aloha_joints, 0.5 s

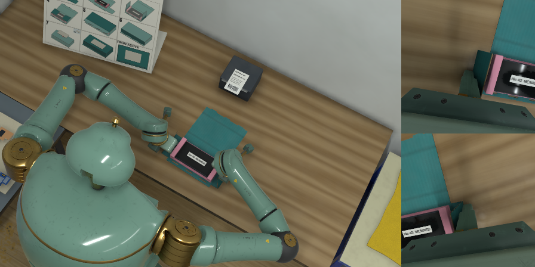R joints 63 57 -66 126 -160 108 35, 458 -249 15, 26 -3 -97, -10 -99 0, 0. L joints 94 14 -101 110 -147 99 64, 443 0 14, 25 -2 -97, -10 -100 -1, 0. Torso joints 240. Base. Camera -248 -385 1748, 41 15 -90, 46 -88 6
[1.634, 0.239, -1.754, 1.917, -2.570, 1.730, 1.114, 0.00, 1.106, 0.997, -1.149, 2.200, -2.801, 1.884, 0.608, 0.00, 0.240, 0.000, 0.000, 0.000]

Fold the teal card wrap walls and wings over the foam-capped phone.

[1.679, 0.209, -1.739, 1.915, -2.527, 1.739, 1.124, 0.00, 1.179, 0.979, -1.167, 2.219, -2.775, 1.937, 0.614, 0.00, 0.239, 0.000, 0.000, 0.000]
